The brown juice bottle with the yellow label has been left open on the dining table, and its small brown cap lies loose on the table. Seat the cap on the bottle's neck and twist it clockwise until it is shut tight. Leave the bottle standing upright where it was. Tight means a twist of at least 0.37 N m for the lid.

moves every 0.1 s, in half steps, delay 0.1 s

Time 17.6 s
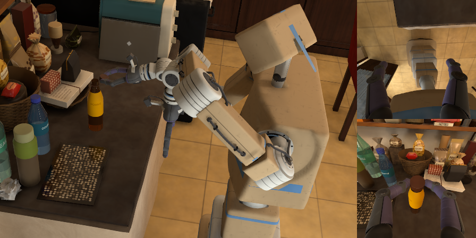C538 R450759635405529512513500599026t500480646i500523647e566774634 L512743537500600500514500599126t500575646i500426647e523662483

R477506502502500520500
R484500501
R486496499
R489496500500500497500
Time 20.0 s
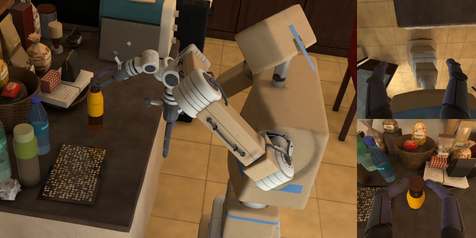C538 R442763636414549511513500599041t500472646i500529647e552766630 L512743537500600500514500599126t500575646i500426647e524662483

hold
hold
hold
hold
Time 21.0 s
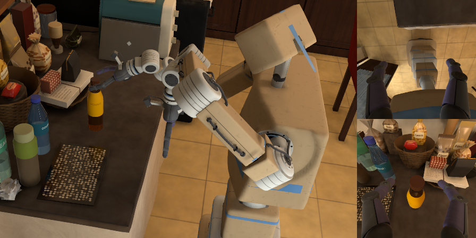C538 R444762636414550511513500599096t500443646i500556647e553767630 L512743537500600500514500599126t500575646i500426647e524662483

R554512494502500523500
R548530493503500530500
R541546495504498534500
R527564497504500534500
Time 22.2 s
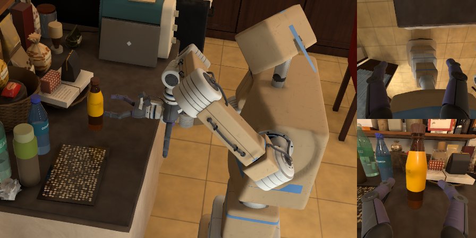C538 R456791635401500513513500599096t500443646i500556647e582781629 L512743537500600500514500599126t500575646i500426647e524662483

hold
R497496500t500508500i500495500
R474496502t500514500i500489500
R447496505i500489500
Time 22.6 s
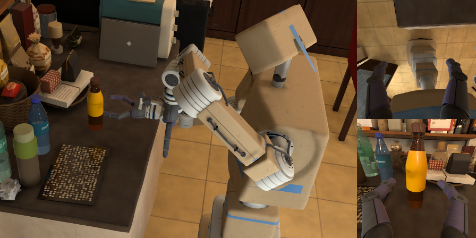C538 R455791635401500513513500599090t500447646i500554647e581781629 L512743537500600500514500599126t500575646i500426647e524662483

R426498506i500489500
R415496508i500489500
R426496508t500502500i500488500
R440494506t500504500i500488500
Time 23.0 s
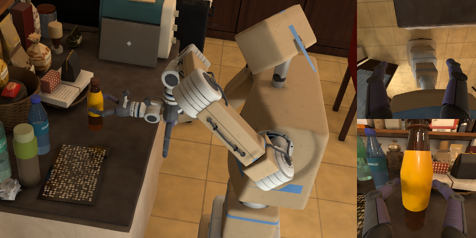C538 R439791637401499513513500599067t500457646i500540647e565776627 L512743537500600500514500599126t500575646i500426647e524662483

R456494505t500511500i500488500
R472496502t500512500i500488500
R486496499t500512500i500487500
Rt500512500i500494500
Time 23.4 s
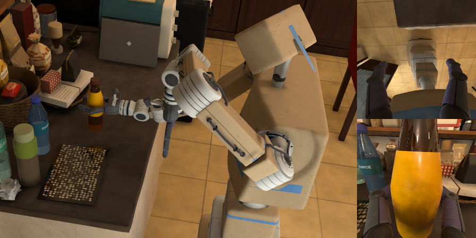C538 R430791638401500513513500599041t500468646i500526647e553768625 L512743537500600500514500599126t500575646i500426647e524662483

Rt500511500i500494500
Rt500504499i500493498
Rt500510496i500481493
Rt500505499i500494498
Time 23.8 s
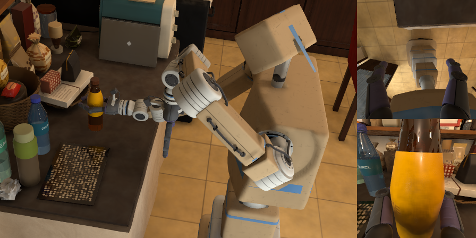C538 R429791638401500513513500599017t500480645i500514645e552768625 L512743537500600500514500599126t500575646i500426647e524662483

Rt500510497i500490496
Rt500497502i500510504
Ri500511504
Rt500494503i500513505
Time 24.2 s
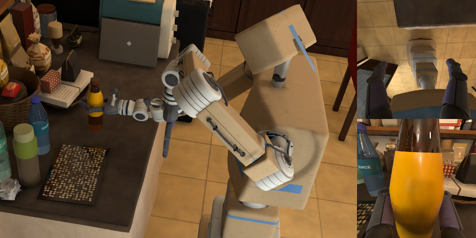C538 R429791638401500513513500599011t500485645i500512645e552768625 L512743537500600500514500599126t500575646i500426647e524662483

Rt500503501i500499502
Ri500495500
Rt500506500i500492499
Rt500501500i500497499
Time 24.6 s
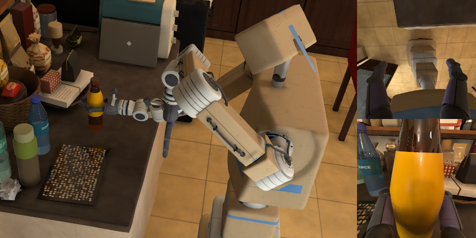C538 R429791638401500513513500599014t500485646i500516648e552768625 L512743537500600500514500599126t500575646i500426647e524662483

Rt500509496i500485494
Rt500517491i500474486
Rt500523487i500468480
Rt500519490i500477487
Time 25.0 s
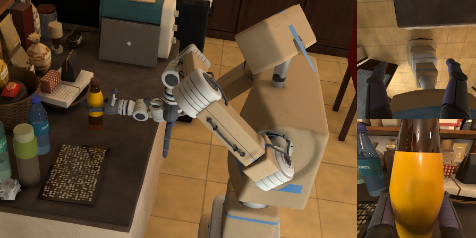C538 R429791638401500513513500599000t500492643i500504642e552768625 L512743537500600500514500599126t500575646i500426647e524662483

Ri500480490
hold
hold
hold
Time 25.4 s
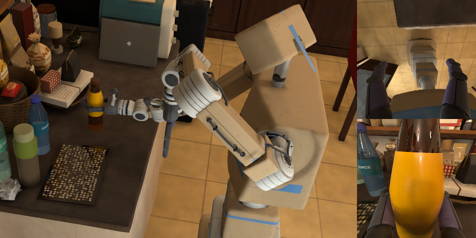C538 R429791638401500513513500599000t500492643i500504642e552768625 L512743537500600500514500599126t500575646i500426647e524662483

hold
R504496499
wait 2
R510474493500498500500 L501498499500484500500t500495500i500506500
R520454484500496500500t500518490i500480491 L501498499500466500500t500488500i500512500e501498501
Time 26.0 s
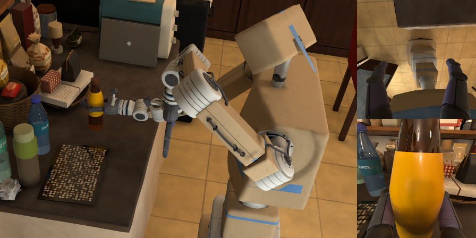C538 R429791638401500513513500599000t500492643i500504642e552768625 L512743537500600500514500599126t500575646i500426647e524662483

R544456462501490501500e554530521 L503496497501450501500t500488500i500512500
R568470438501484501500e571536521 L504496496501434501500t500490500i500511500e499502501
R584484420500480500500 L503498497500412500500t500493500i500511500e500500503
R590490414500478500500 L503498497500398500500t500495500i500511500e501500504
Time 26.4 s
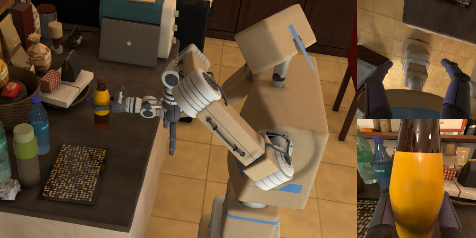C538 R440784628400500504504500600000t500492643i500504642e569777629 L512743537500600500470500595103t500560646i500441647e524661483

R591496413500476503500 L503498497500392500500t500495500i500511500
R591498410500476503500 L503498497500390500500t500494500i500511500e500502503
R588496413500476500500 L501498499500392500500t500493500i500511500
R591496413500476500500 L501498499500390500500t500492500i500511500e501498501
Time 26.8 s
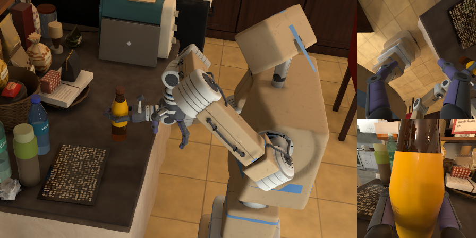C538 R457784611401500489489500599000t500492643i500504642e583781630 L512743537500600500415500552085t500554646i500452647e524662483

R593496412501476501500 L501500499500390500500t500492500i500505500
R588496413501476501500 L503498497501392501500t500492500i500505500e503498500
R586498410500476500500 L503498497501390501500t500492500i500504500
R584498406499474501500 L503498497500390500500t500492500e500498500
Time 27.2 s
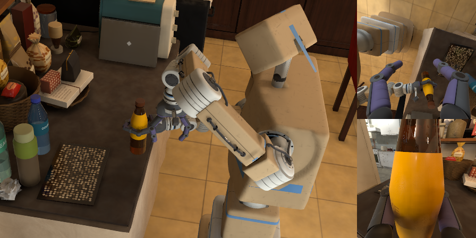C538 R477783592404500472472500596000t500492643i500504642e598782631 L512743537500600500404500473066t500544646i500461647e524662483

R572498398499470501500 L501498499501390499500t500499499i500507499e501498501
R558496389500468500500 L501498499500390500500t500491498i500517496
R544498386500466500500i500481491 L500498497500392500500t500496499i500505499e500502500
R536496383500464500500 L500498497500390500500t500498501i500495501
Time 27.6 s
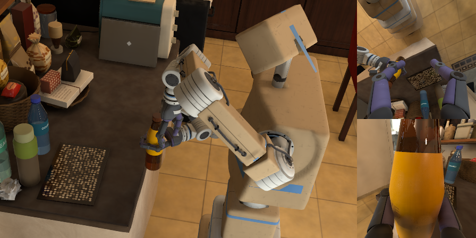C538 R493784570412500453453500588000t500492643i500504642e604782629 L512743537500600500454500411051t500538646i500470646e523662483

R534498381503462500500e454504488 L503498497501390501500t500502501e501498499
R531498384503462500500e448502485 L504498499501394501500
R530496396500466500500e450502478 L503496500501406499500
R525496415501472499500e456502478 L501498499501424499500e494508500
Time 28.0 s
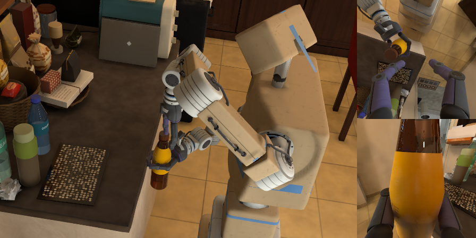C538 R500784543427500431431500573000t500492643i500504642e597783625 L512743536499600500535500406053t500536646i500466647e524662483

R518498434501478499500e464500482 L501498499500442500500e503498500
R513498452501484499500e471498486 L504498499500458500500e507492502
R509496475t500519489i500482491e480498494 L504498499500478500500
hold
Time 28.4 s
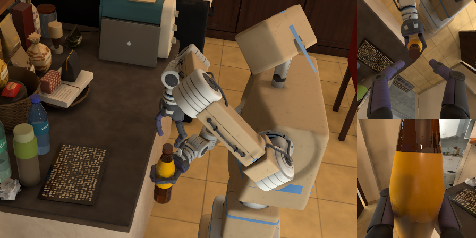C538 R504784528439500420420500561000t500492643i500504642e590783621 L512743536500600500573500431054t500536646i500465647e524662483

R500496500
hold
hold
hold
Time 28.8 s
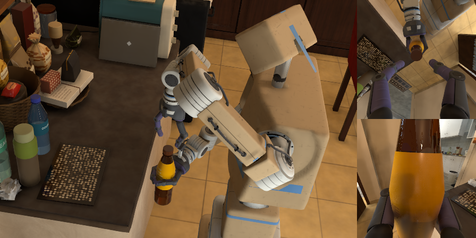C538 R505784527440500420420500560000t500493643i500504642e589783621 L512744536500600500575500433054t500536646i500465647e524662483

hold
hold
R500498500 L503496500
Ri500482492
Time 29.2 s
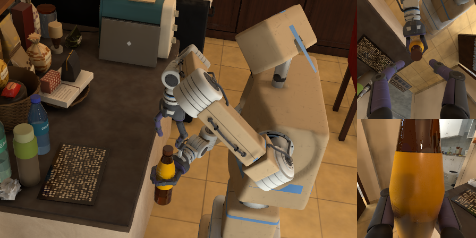C538 R505784527440500420420500560000t500493643i500504642e589783621 L512744536500600500575500433054t500536646i500465647e524662483

L503498500
L503498500
hold
L503500500i500501500
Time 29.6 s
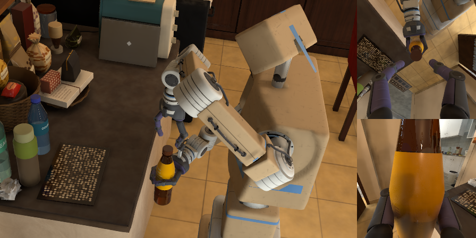C538 R504784527440500420420500560000t500493643i500504643e589783621 L512743536500600500575500433054t500536646i500465647e524662483

L503510500t500495499i500508498
L504522502t500497500i500503500
L504530502t500493499i500510498
L503534500t500500501i500498501
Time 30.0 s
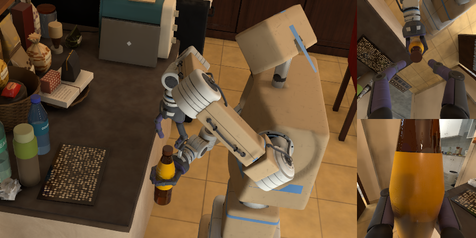C538 R504784527440500420420500560000t500493643i500504643e589783621 L512746537500600500575500433046t500533646i500470646e523663484

L503532500t500501500
L503526500
Rt500520489i500483493 L503518500t500501500
L501512499
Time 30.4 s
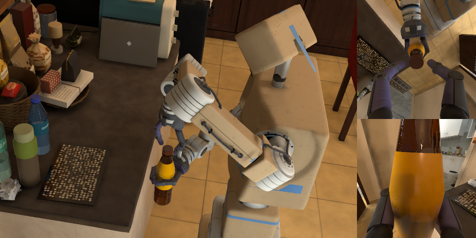C538 R504784527440500420420500560000t500493643i500504643e589783621 L512753537500600500575500433047t500532646i500469647e519667485

hold
hold
hold
L503502500t500488500i500512500
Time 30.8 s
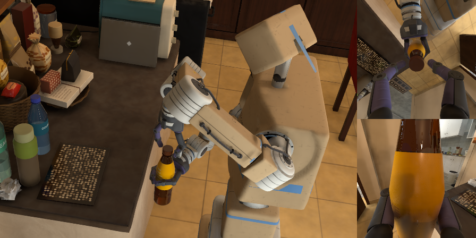C538 R504784527440500420420500560000t500493643i500505643e589783621 L512755537500600500575500433048t500533646i500468647e519668485

L501506499
Lt500488500i500513500
Lt500498499i500504499
Lt500490496i500516494
